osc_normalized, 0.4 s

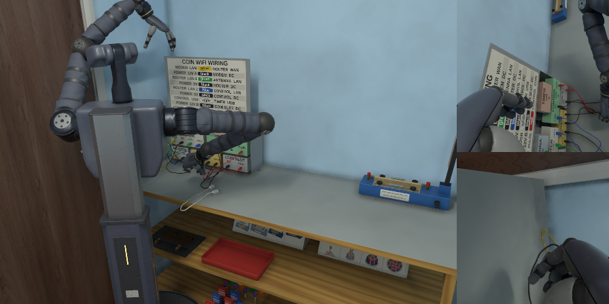R 433 -204 840, 64 -10 -76, 15 99 0, 15, tips 15 26 125, 15 68 125, 7 43 74, -10 40 66, -21 39 60. L 423 -93 1450, 15 16 -97, -13 98 15, 96, tips 15 12 123, 21 -106 124, 4 -106 125, -13 -107 122, -28 -104 102. Base. Camera -1350 -373 1599, 94 -1 -35, -2 -100 -3

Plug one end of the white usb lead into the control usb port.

[-0.133, -0.217, 0.012, -0.039, 0.006, -0.135, 0.69, 0.000, 0.000, 0.000, 0.000, 0.000, 0.000, 0.000, 0.000, 0.000, 0.000, 0.000, 0.000, 0.000, 0.000, 0.000, 0.000, 0.000, 0.000, 0.000, 0.000, 0.000, -1.00, 0.000, 0.000, 0.000, 0.000, 0.000, 0.000, 0.000, 0.000, 0.000, 0.000, 0.000, 0.000, 0.000, 0.000, 0.000, 0.000, 0.000, 0.000]
